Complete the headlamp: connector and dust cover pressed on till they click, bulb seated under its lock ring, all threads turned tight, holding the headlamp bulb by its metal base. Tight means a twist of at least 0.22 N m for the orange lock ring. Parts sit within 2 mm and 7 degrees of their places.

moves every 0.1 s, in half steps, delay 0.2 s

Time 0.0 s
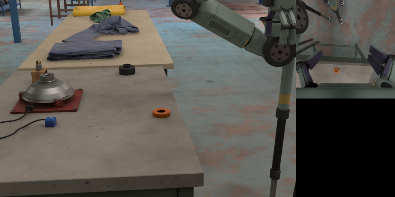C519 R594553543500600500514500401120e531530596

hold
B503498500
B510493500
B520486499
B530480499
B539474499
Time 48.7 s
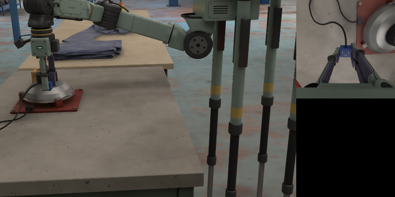C519 R416582554500600500498500600029e459543631

R473448598500494500500
R471454600500494500500
R473466594
R477480583502496500500
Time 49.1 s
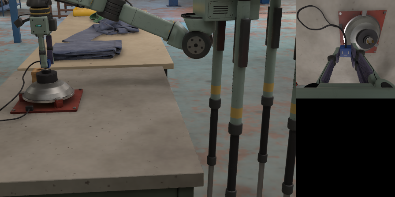C519 R411571574500600499494501600029e462538644

R483498559
R490510537
R495512518
hold
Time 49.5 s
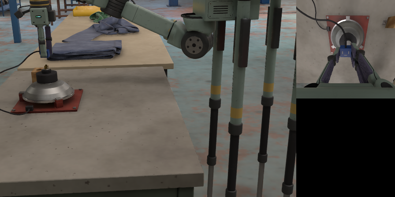C519 R407569588500600500492500600029e464537652

hold
R500500500
hold
hold
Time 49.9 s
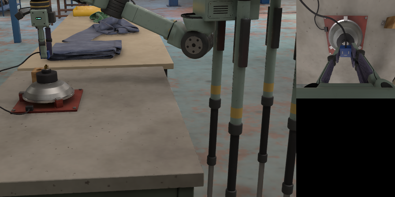C519 R407570589500600500492500600029e464538653

hold
hold
hold
hold
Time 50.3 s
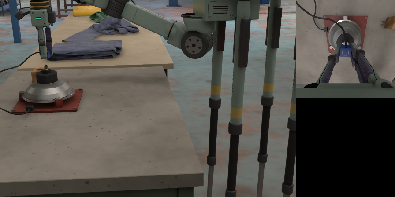C519 R407570589500600500492500600029e464538653

hold
hold
R500518500
R498534500
R498536500
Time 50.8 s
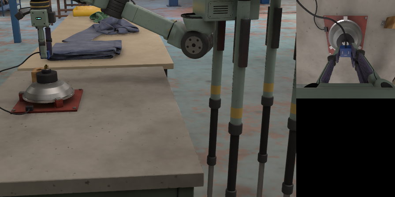C519 R407570589500600500492500600029e464538653

R500524500
R502518500
R500514500
R500510500
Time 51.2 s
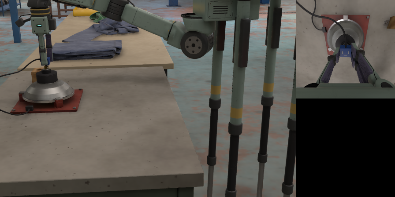C519 R407577589500600500492500600029e463541655

hold
hold
R500510500e496512502
R500518500
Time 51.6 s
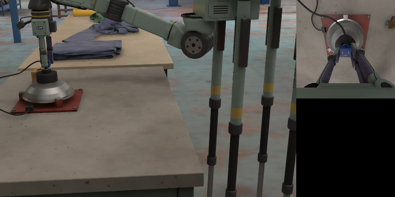C519 R407578589500600500492500600029e463541655

R500522500
R498522500
R498526500
R498526500
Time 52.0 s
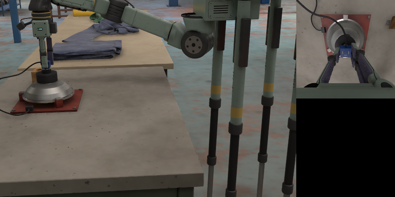C519 R407579589499600500492500600029e463543656

hold
hold
R500512500
R500506500
R500500500
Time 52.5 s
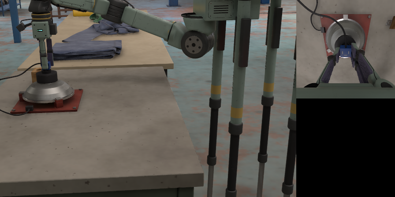C519 R407580589500600500492500600029e462543656

R500496500
R500494500
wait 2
R500496500500500500513
R500498500
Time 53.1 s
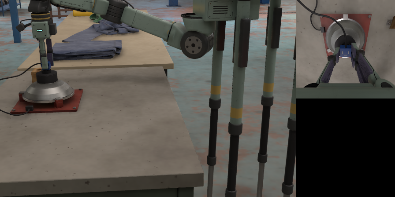C519 R407580589500600500492500600029e463543655

R500500500
hold
hold
hold
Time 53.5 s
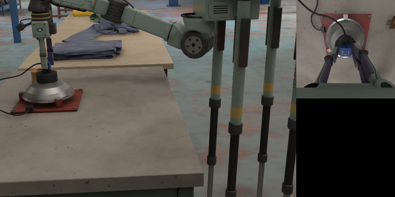C519 R407580589500600500492500600042e462543655

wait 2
R500482500500500500528
R500462500
R500438500
R500430500
